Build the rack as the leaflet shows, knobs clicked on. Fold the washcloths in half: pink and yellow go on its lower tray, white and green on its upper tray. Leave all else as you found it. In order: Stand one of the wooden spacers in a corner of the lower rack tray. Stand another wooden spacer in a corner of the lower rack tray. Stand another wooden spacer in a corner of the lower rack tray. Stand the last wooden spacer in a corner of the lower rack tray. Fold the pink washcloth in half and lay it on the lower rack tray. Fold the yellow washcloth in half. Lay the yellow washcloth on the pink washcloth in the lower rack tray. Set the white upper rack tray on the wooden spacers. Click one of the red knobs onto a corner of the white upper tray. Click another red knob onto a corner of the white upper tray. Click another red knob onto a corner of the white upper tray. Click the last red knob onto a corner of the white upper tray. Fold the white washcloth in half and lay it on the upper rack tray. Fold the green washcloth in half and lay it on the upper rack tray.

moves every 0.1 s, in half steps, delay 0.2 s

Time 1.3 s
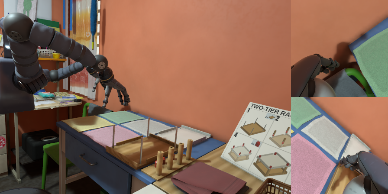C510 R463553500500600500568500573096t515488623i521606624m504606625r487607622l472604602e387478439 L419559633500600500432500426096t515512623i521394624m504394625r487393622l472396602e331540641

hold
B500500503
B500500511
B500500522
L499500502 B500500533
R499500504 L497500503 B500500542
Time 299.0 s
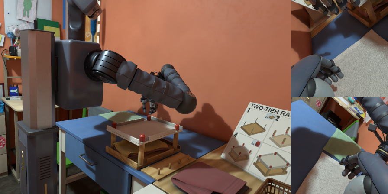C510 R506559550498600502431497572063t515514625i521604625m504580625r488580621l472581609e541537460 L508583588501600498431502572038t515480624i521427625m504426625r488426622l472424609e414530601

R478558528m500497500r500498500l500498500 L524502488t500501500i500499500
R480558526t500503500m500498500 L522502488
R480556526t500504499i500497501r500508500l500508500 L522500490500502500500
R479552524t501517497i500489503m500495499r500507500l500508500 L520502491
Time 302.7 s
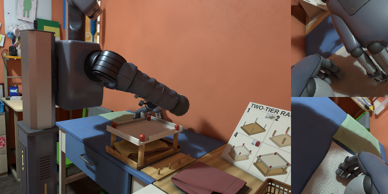C510 R496599563498600502431497573040t515520624i521574625m504574625r488575622l473577609e536543470 L518599583502600498432503573039t515481624i521426625m504426625r488426622l472424609e427537592

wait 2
R500502500 L500502500
R500504500 L500504500
L500506500
R500502500 L500506500
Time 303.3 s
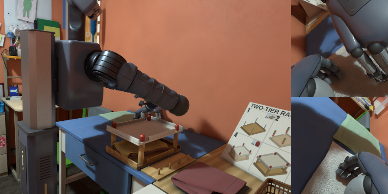C510 R496599563498600502431497573040t515520624i521574625m504574625r488575622l473577609e536543470 L518599583502600498432503573039t515481624i521426625m504426625r488426622l472424609e427537592

R500504500 L500506500
R500504500 L499506498
R498504501 L499506498
R498506501 L500508500
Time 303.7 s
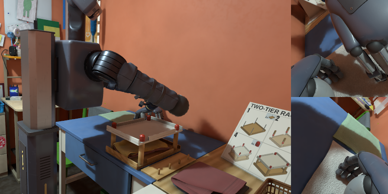C510 R496600563498600502431497573040t515520624i521574625m504574625r488575622l473577609e536543470 L518600584502600498432503573039t515481624i521426625m504426625r488426622l472424609e427537592

R500506500
R500506500
R500508500
Rt501504500i500496500m500496500r500496500l500497500 Lt500496500i500504500m500504500r500504500l500505500
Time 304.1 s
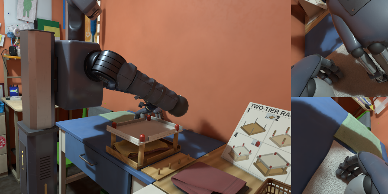C510 R496601563498600502431497573040t514519624i521574625m504574625r488575622l473577609e535544470 L518600583502600498432503573039t515481624i521426625m504426625r488426622l472424609e428538592

Rt501505500m500495500r500495500l500496500 Lt500495500i500505500m500505500r500505500l500506500
Ri500496500r500495500 Li500505500r500505500l500506500
Rt501506500i500495500m500495500r500495500l500496500 Li500506500m500505500r500505500l500505500
Rm500495500r500495500l500496500 Lt500499500i500506500m500505500r500505500l500505500
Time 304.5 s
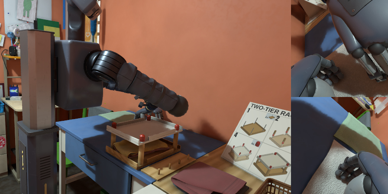C510 R496601563498600502431497573037t515520625i521572625m504572625r488572622l473574609e535544470 L518600583502600498432503573037t515481624i521428626m504429625r488429622l472428609e428538591

R500506500501500502500t500501500i500495500m500495500r500495500l500496500 Li500507500m500505500r500505500l500505500
Ri500495500m500495500r500495500l500495500 Li500508500m500506500r500505500l500505500
Ri500495500m500495500r500495500l500495500 L498508501t500499500i500508499m500506500r500505500l500504500
Ri500495500m500494500r500495500l500495500 Li500510499m500506500r500505500l500504500
